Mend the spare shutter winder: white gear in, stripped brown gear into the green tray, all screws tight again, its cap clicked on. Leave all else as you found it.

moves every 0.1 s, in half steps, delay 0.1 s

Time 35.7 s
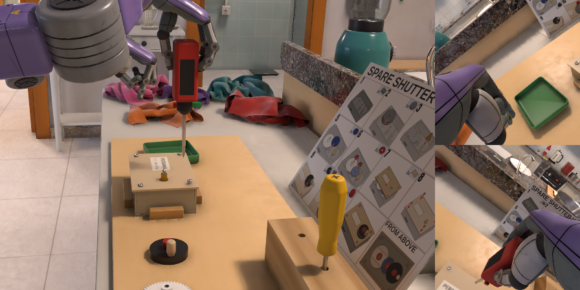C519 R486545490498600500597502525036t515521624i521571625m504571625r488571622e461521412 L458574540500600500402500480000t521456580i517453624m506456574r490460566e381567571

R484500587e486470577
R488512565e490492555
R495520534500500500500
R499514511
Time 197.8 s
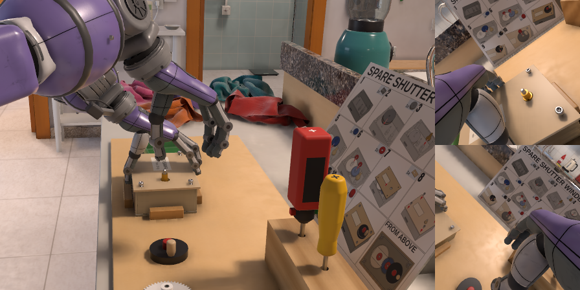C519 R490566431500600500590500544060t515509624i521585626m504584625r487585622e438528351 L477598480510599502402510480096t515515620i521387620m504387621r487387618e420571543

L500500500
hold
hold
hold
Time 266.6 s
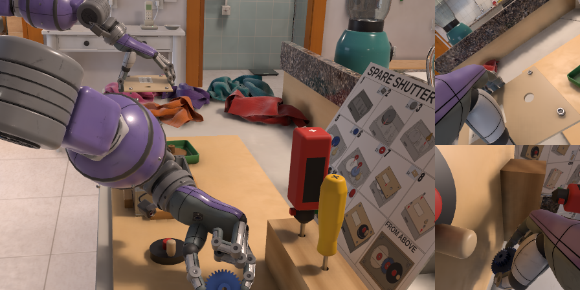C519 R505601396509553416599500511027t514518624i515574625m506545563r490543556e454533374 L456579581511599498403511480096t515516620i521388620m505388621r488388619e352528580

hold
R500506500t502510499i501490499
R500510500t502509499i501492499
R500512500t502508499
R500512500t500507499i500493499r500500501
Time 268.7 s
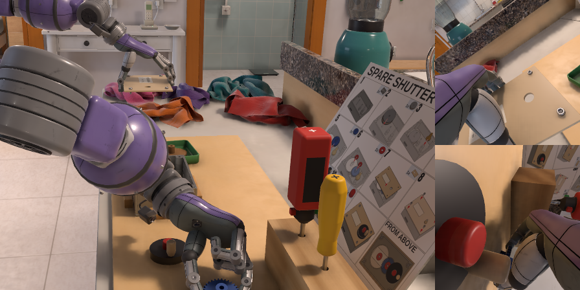C519 R505605399509553416599500511028t514516625i515575626m506544566r490542558e456536378 L456579581511599498403511480096t515516620i521388620m505388621r488388619e352528580

Rt500498500i500502499
Rt500497500i500503500
Rt501496500i500505500m500500503r500499503
Ri500505500m500500506r500499505
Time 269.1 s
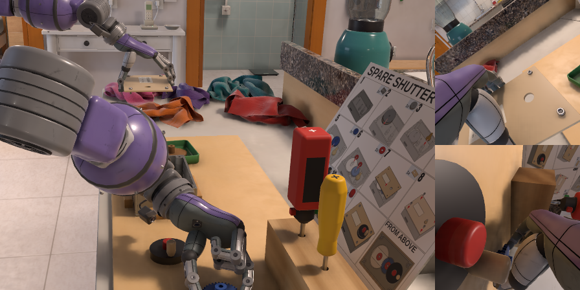C519 R505605399509553416599500511032t514514625i515577625m506544566r490542558e456536378 L456579581511599498403511480096t515516620i521388620m505388621r488388619e352528580

Rm500500506r500499505
Rm500500505r500499504
Rm500500503r500499503
Rr500500502 Lt499491502r499507502
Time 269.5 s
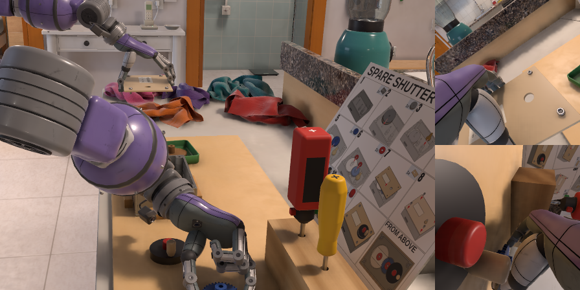C519 R505605399509553416599500511037t515511625i515582625m506544572r490540564e456536378 L456579581511599498403511480096t515516620i521388620m505388621r488388619e352528580

Rm500500501
hold
hold
R500488500
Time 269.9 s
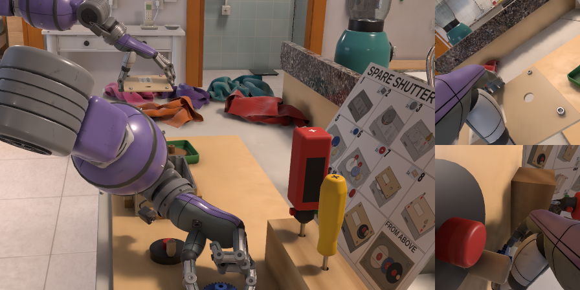C519 R505605399509553416599500511037t515511625i515582625m506544574r490540566e456536378 L456579581511599498403511480096t516516620i521388620m504388621r487389619e352528580

R500476500503500500500
R499468499510500502500
R500468497518500502500 Lt497491502r501506502
R502472496527500503500
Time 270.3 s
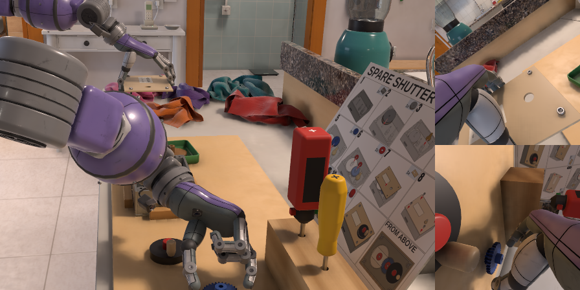C519 R505600399509559420599500511037t515511625i515582625m506544574r490540566e454532374 L456579581511599498403511480096t516516620i521388620m504388621r487389619e352528580

R500478494532500503500
R500482494535502503500
R500482494538502503500
R500482494537500505500
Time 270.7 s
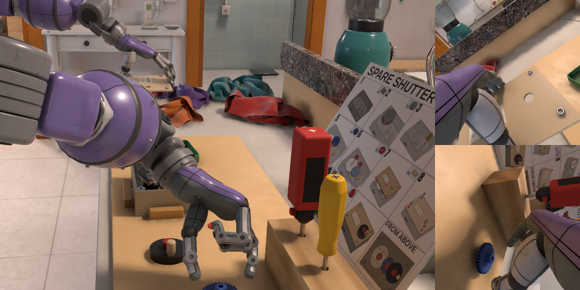C519 R505596399507575434599500510037t515511625i515582625m506544574r490540566e450530366 L456579581511599498403511480096t515516620i521388620m504388621r487388619e352528580

R500482494535500503500
R500482494535500503500
R500484494537500505500
R500484494537500505500
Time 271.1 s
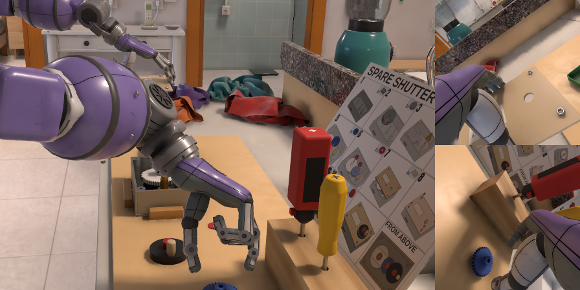C519 R505593399504590456599500511037t515511625i515582625m506544574r490540566e442529356 L456579581511599498403511480096t515516620i521388620m504388621r487388619e352528580

R502484493537500502500
R502484493537500502500
R502484493537500505500
R502484493537500505500
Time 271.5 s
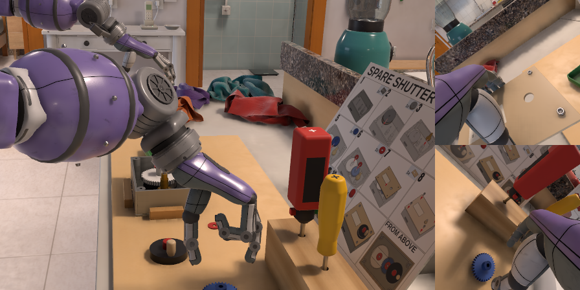C519 R505590399502598481599500511037t515511625i515582625m506544574r490540566e434529348 L456579581511599498403511480096t515516620i521388620m504388621r487388619e352528580

R500486494534500502500
R499492496523500501500
hold
hold
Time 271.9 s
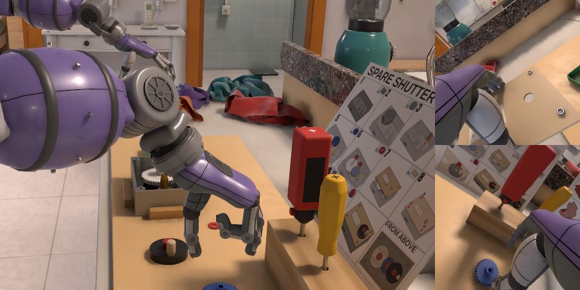C519 R505588398500600501599500511037t515511625i515582625m506544574r490540566e427530343 L456579581511599498403511480096t515516620i521388620m504388621r487388619e352528580

hold
hold
R500530500
R500558500
R500568500e507514505
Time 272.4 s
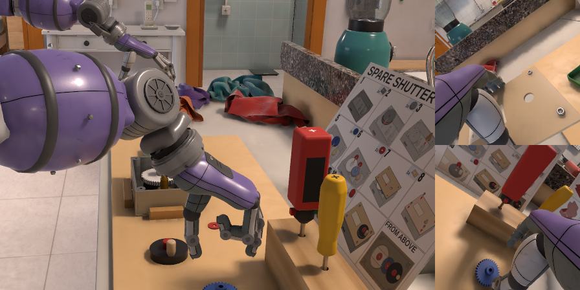C519 R505590398500600500599500511037t515511625i515582625m506544574r490540566e427531343 L456579581511599498403511480096t515516620i521388620m504388621r487388619e352528580

R499560501e507512505
R499546501e507508505
R499532499
R501514499
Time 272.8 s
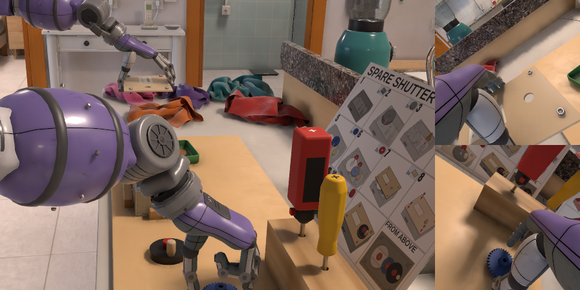C519 R505603398500600500599500511037t515511625i515582625m506544574r490540566e429534344 L456579581511599498403511480096t515516620i521388620m504388621r487388619e352528580

hold
hold
hold
Rt500504500i500495500 Lt496491502m501502500r501507502
hold
